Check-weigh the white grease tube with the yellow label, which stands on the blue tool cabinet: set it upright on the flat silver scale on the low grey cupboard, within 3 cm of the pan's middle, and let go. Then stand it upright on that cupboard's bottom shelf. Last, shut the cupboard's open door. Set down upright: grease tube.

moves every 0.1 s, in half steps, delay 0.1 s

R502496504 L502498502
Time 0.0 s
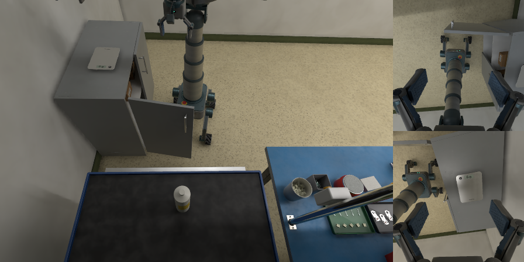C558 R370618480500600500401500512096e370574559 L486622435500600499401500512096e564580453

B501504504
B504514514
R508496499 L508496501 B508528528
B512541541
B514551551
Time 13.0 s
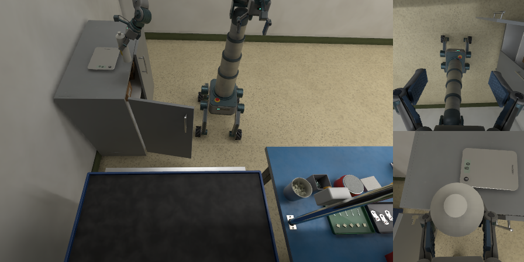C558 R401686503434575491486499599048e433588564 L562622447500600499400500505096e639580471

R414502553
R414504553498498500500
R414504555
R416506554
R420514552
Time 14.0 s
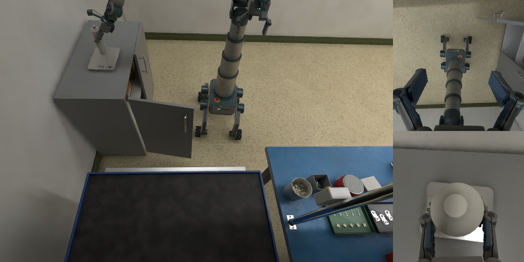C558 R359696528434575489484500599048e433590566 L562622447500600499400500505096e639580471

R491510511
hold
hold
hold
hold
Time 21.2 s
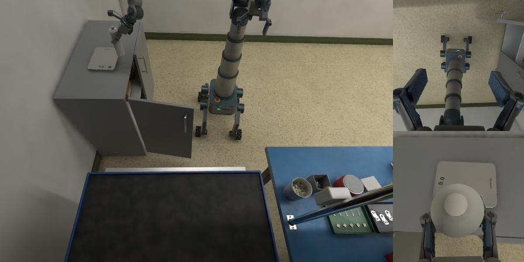C558 R389692523430571492489500599048e435585571 L562622447500600499400500505096e639580471

R610506474500504500500
R608512474500504500500
R602530470500504500500
R590552469
R566574469500502500500
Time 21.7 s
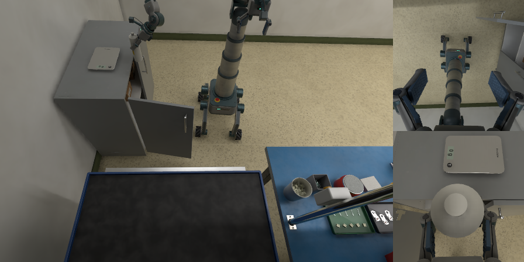C558 R417696515430571494492500600048e431597566 L562622447500600499400500505096e639580471

R544590471
R524600474500502500500
R512602477
R506602477
R506602477
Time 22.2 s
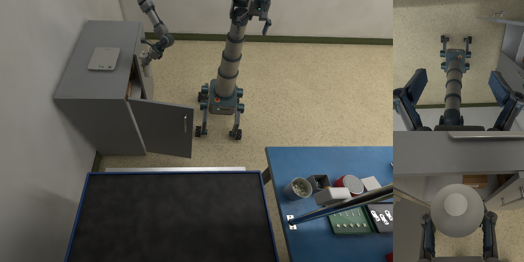C558 R428721507429570496494500600048e431626553 L562622447500600499400500505096e639580471

R506604477498500498500
R506602477
R504596478
R504588480500500500500
R503572484
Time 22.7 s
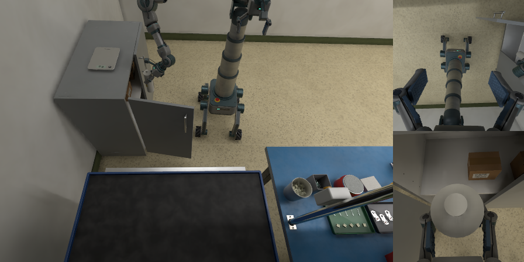C558 R429751500429570496494500600048e440650545 L562622447500600499400500505096e639580471

R503554486
R501528492498500498500
hold
R500494502
hold
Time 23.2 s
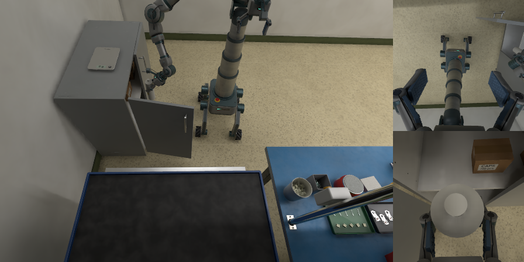C558 R429764497429571496495501600048e448660542 L562622447500600499400500505096e639580471

hold
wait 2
R500494500
hold
R500496502
hold
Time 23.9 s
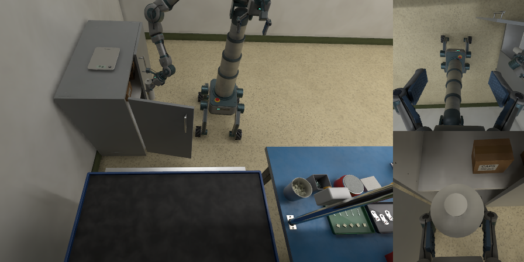C558 R429764497429571496495501600048e447660542 L562622447500600499400500505096e639580471

hold
R502496502
R502500502 L502504504e494514496
R502508502e504518502 L502510504e493530492
R502516502e505530508 L504518502e491540493
R502520502e505536510 L504522502e491542493
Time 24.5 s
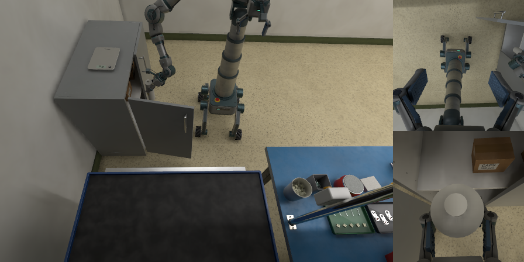C558 R429766497429571496495501600048e448661542 L562624447500600499400500505096e638583471

R502526502e503542510 L502530502e491548493
R502532502e505548510 L502534504e491552493
R502540502e507552508 L502542504e493558492
R500544502e510556505 L502546502e493558492
R502544502e510554505 L502548502e493558492
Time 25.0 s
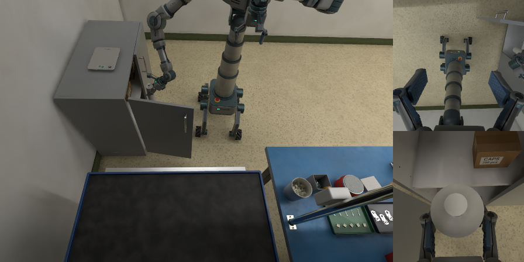C558 R429776497429571496495501600048e449673545 L562635447500600499400500505096e638596469

R502538502e506548506 L504540502e493552492
R502532502e502544504 L504534504e494548494
R502532504500500500500e502544504 L504536504e494548494
R502532504e502544504 L502534502e492546495
R502534502e502544502 L502534502e492546495
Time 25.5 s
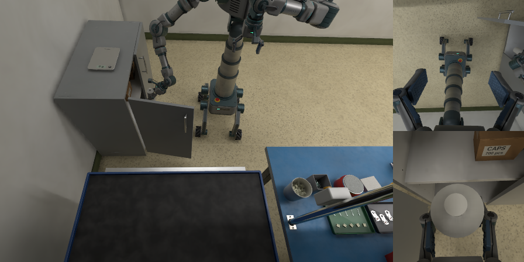C558 R429787497429571496495500600048e450685547 L562645447500600499400500505096e638610467

R502536500e504546502 L502538502e493550492
R502534502e504546502 L502538502e493550492
R502532504e502544502 L502536502e493546492
R502532504502500500500e502544502 L502534504502500500500e493546492
R500534502e502544500 L502534504e493546492
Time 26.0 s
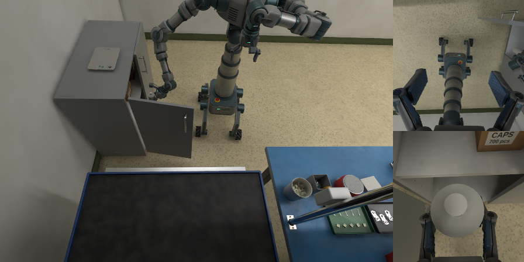C558 R429798497429571496495500600048e450697548 L562657447500600500400500505096e638623465

R500538500e504546500 L502540502e495550492
R502538502e504546502 L502540502e495550490
R502534502e502544502 L504538502e495550490
R502534502e502544502 L502536502e495548490
R500534504e502544502 L502538502e495548490
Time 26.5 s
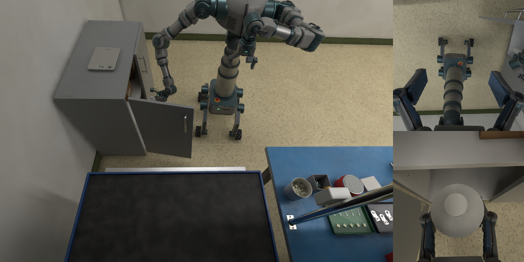C558 R429809497430571497495499600048e451709549 L562668447500600500400500505096e638636463

R502532504e500540502 L502534502e495546490
R502532502e500542500 L502534502e495546490
R502538502e504546500 L502540504e495550488
R500536502e502544500 L502538502e495550488
R500532500e500542500 L502534502e493548488
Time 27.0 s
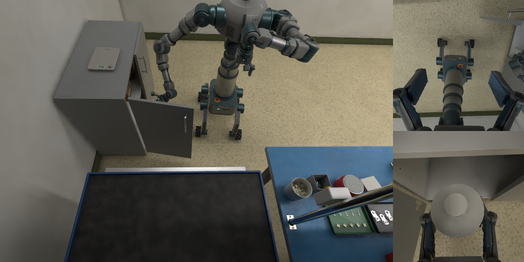C558 R429819498430571497495499600048e451720550 L562678447500600500400500505096e637649461

R502536502e502546500 L502538504e495550488
R502536502e502546500 L502540504e495552486
R502538502e504546502 L504540502e495552486
R500536502e504544500 L502538502e493550486
R502534504e504544500 L502534502e493548486
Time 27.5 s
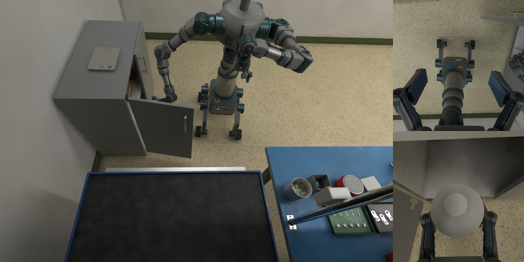C558 R429831498430571497495499600048e451731551 L562690447500600500400500505096e637662457

R502530502e502542500 L502532502e493546486
R502534502e504544500 L502536502e493548486
R502534500e502544500 L502536502e493548486
R502536500e504546500 L502538502e493550484
R500534500e504546500 L502538502e493550484
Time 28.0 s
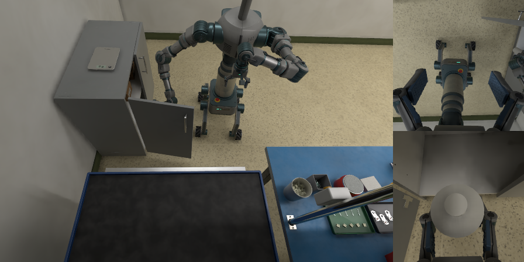C558 R429842498430571497495499600048e451742552 L562701447500600500400500505096e637675454

R500534502e502544500 L502536504e493550484
R502536502e504546502 L502536504e493552484
R502534500e506546502 L502536502e493552484
R502532500e506544502 L502534502e493548484
R500532500e506544502 L502534504e493548484
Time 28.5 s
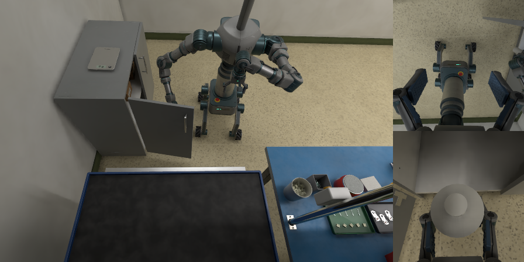C558 R429852498430571497495499600048e452754553 L562712447500600500400500505096e636688450

R500534500e508546503 L502534504e493546484
R502532498e508546505 L502532502e495542484
R502526498e504544506 L502526502e493538484
R500520500e503538508 L502520504e493534484
R500514498e509532507 L502514504e495524490
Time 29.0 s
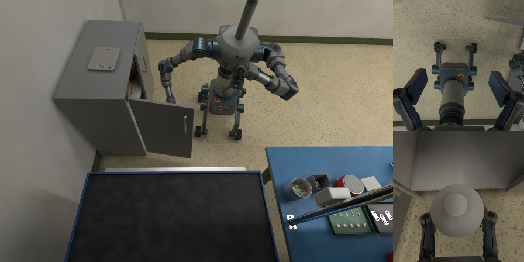C558 R429861498430571497495499600048e453765554 L562720447500600500400500505096e635700446

R500506496498498502500e515526509 L502506504498500500500e498512494
Re517518509
R502498502
hold
hold
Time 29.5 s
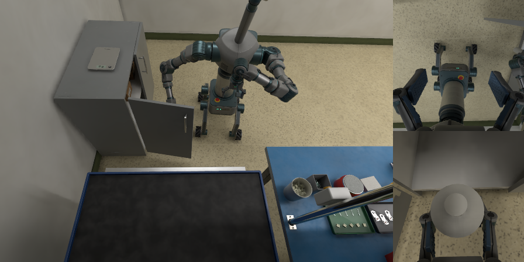C558 R429863497429570496495500600048e455770557 L562722447500600499400500505096e634702444

hold
hold
R502506504e527528518 L502508502e498514496
R503522508502500500500e565564541 L502526500502500500500e497532490
R503538512e594590547 L502542498e497546484
R502540506e607598538 L502544500e497548482
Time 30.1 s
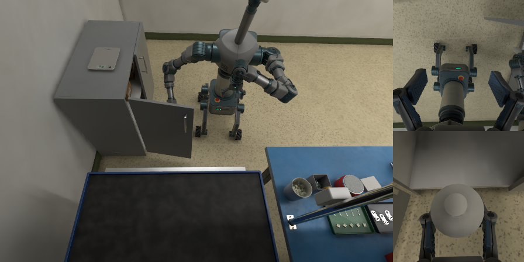C558 R429866497430571497495499600048e462777561 L562725447500600500400500505096e634705443

R502534502e612594524 L500534504e495542482
R500518496498500500500e615580507 L500516504e495526488
R499502492496500500500e600554493 L502498506498502500500
Re557526490
L502496504498500500500
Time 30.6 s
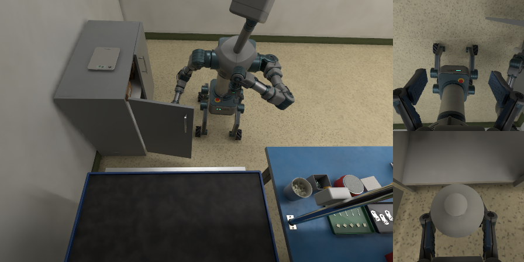C558 R429874497430571497495500600048e490798566 L562733447500600500400500505096e634713440

hold
hold
R474494506
R444494508500502502500
R423496510 L500500502
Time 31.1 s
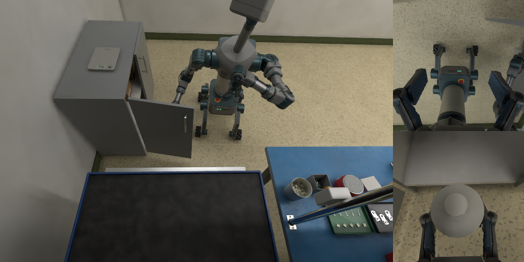C558 R429874497430571496495501600048e491798566 L562732447500600499400500505096e634713440

R413498511500502500500e448490476
R406498509e441488468
R406500505500502500500e445488462
R410504503
R414506500
